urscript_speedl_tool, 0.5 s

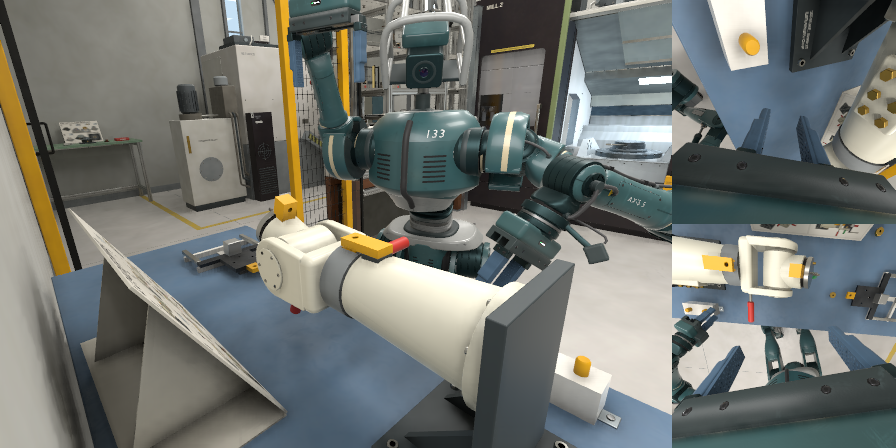R -13 -47 650, 0 100 0, -86 0 50, 110. L 226 287 499, -55 83 -6, -75 -52 -41, 36. Base. Camera 417, -1 32 95, 100 4 0

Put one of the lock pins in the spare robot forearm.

speedl(in_tool([0.000, 0.000, 0.000, 0.00, 0.00, 0.00]), a=5) # right
rq_move(0) # right
speedl(in_tool([0.069, -0.028, -0.011, 0.57, 0.29, -0.30]), a=5) # left
rq_move(172) # left
set_base([0.000, 0.000, 0.000])
